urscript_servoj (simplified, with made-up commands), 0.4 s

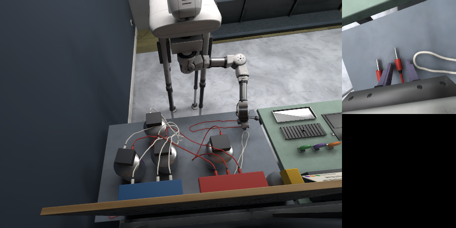R joints -92 89 113 102 -66 -70 -104, 595 400 755, 2 30 -95, 100 -7 0, 34. Torso joints 647. Base. Camera 1147 -115 1910, -54 -3 -84, 8 99 -9
servoj([-1.6112, 1.5621, 1.9792, 1.7771, -1.1540, -1.2229, -1.8067])
rq_move(177)
set_torso([0.647])
set_base([0.000, 0.000, 0.0000])

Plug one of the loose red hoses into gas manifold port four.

servoj([-1.6092, 1.5732, 1.9856, 1.7756, -1.1692, -1.2075, -1.8063])
rq_move(255)
set_torso([0.645])
set_base([0.000, 0.000, -0.0001])
